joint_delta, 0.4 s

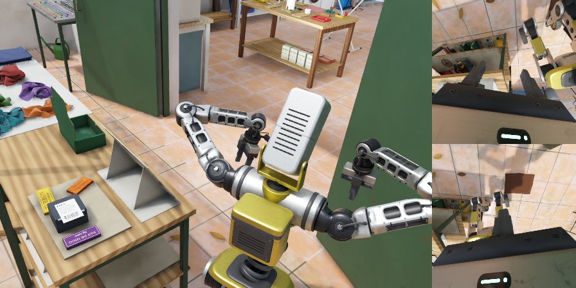R joints 150 59 -117 132 -52 91 66, 273 -210 243, 0 0 -100, 0 -100 0, 0. L joints 130 60 -112 132 -60 101 26, 271 244 189, -18 16 -97, -67 -75 0, 75. Torso joints 359. Base. Camera -889 -284 1114, 73 41 -55, 52 -85 6

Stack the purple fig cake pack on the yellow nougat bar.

R501501501502500500501500 L501501500502500500501500 B422503450
